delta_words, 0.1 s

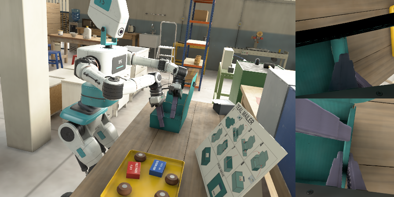R 131 546 1215, 27 96 -9, -31 0 -95, 10. L 179 495 1213, -13 84 -53, -26 -55 -80, 0. Base. Camera 579, 3 32 95, 100 -9 0

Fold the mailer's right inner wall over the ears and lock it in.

R right 1 down 2 tipaway 0 close 1 L right 2 down 19 away 6 tipaway 3 tipright 1 B500500500
